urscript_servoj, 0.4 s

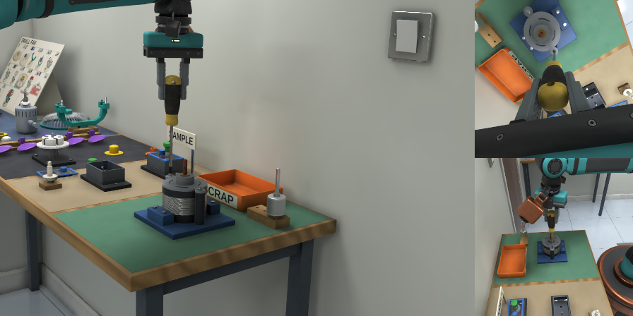R joints 4 3 81 0 96 -54, 685 -53 255, 0 0 -100, -77 64 0, 31. Camera -278 -803 442, 83 51 -25, 53 -85 4
servoj([0.0732, 0.0498, 1.4129, -0.0055, 1.6723, -0.9502])
rq_move(182)

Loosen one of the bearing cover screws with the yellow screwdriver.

servoj([0.0761, 0.0469, 1.4168, -0.0043, 1.6687, 0.1014])
rq_move(203)
